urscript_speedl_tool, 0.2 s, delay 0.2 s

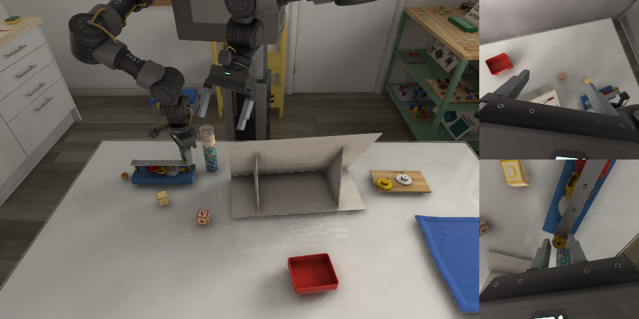R -216 668 799, 0 100 0, -54 0 84, 34. L -67 409 639, -32 81 -49, -83 0 55, 110. Base. Camera 758, -3 65 76, 100 5 0

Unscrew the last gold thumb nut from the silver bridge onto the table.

speedl(in_tool([0.001, -0.002, 0.001, 0.00, -0.01, 1.70]), a=5) # right
rq_move(177) # right
speedl(in_tool([0.000, 0.000, 0.000, 0.00, 0.00, 0.00]), a=5) # left
rq_move(0) # left
set_base([0.000, 0.000, 0.00])
